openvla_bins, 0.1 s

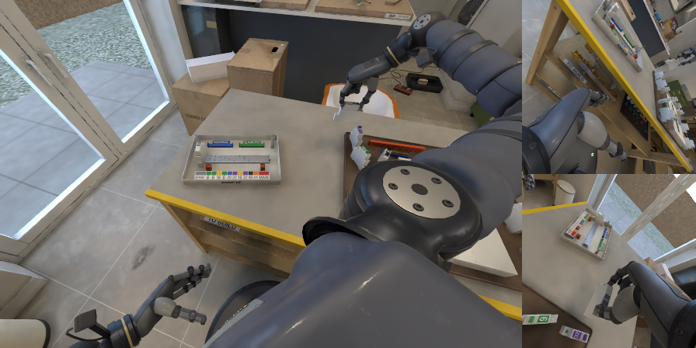R 291 -226 617, 1 61 79, -99 -13 11, 26, tips 15 18 124, 15 73 125, 6 45 63, -10 43 56, -22 42 51. L -133 271 447, 98 3 20, 16 46 -87, 96, tips 15 12 123, 21 -106 124, 4 -106 125, -13 -107 122, -28 -104 102. Base. Head -43 53. Camera 545, 0 -61 -80

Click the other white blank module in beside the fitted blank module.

106 132 127 129 116 110 27 128 128 128 128 128 128 128 128 128 128 128 128 128 128 128 128 128 128 128 128 128 255 128 128 128 128 128 128 128 128 128 128 128 128 128 128 128 128 128 128 128 128
